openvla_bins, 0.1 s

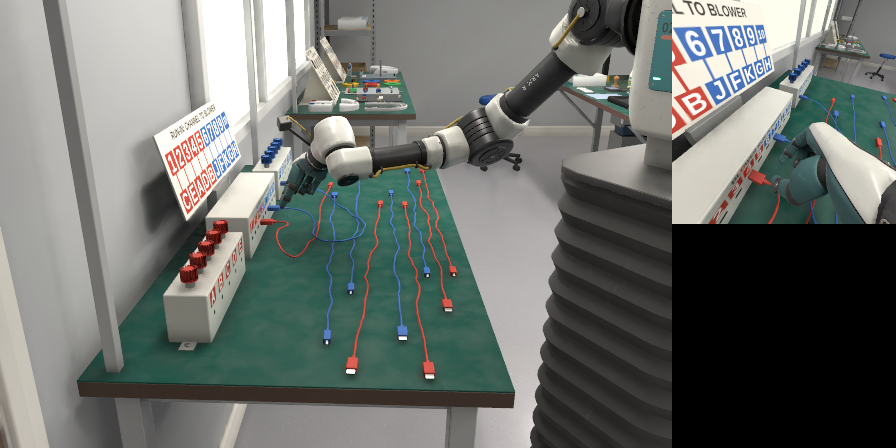R -116 -55 1346, -50 82 29, -4 -35 93, 9, tips 15 30 124, 16 63 126, 6 44 74, -10 40 66, -21 39 59. Base. Camera 507, -1 -94 -35

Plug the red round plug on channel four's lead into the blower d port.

130 124 133 128 121 115 27 128 128 128 128 128 128 128 128 128 128 128 128 128 128 128 128 128 128
